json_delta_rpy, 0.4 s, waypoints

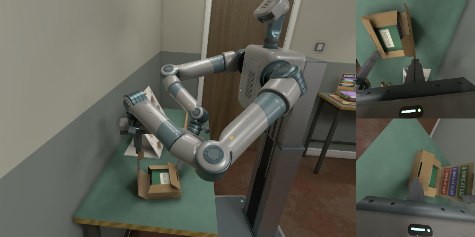R 454 194 58, 38 50 -78, 84 16 51, 0. L 631 191 144, 1 -27 -96, 100 7 -1, 1. Base. Camera 540 1001 670, -8 -91 -42, -100 6 5

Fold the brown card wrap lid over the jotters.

{"right": {"position": {"x": -0.1, "y": -0.7, "z": -8.4}, "rotation": {"roll": -0.6, "pitch": 0.5, "yaw": -1.0}}, "left": {"position": {"x": -57.4, "y": -3.4, "z": 11.3}, "rotation": {"roll": 0.5, "pitch": -14.4, "yaw": 0.0}, "grip": 0.00}, "base": {"forward": -0.6, "left": -0.5, "turn_left": 0.0}}
